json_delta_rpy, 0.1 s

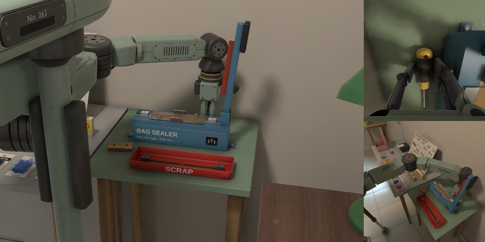R 852 -175 25, 0 0 -100, -99 -12 0, 45. Base. Camera -449 -498 642, 87 27 -41, 31 -95 3

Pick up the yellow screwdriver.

{"arm": {"position": {"x": 0.1, "y": 0.2, "z": -1.5}}}
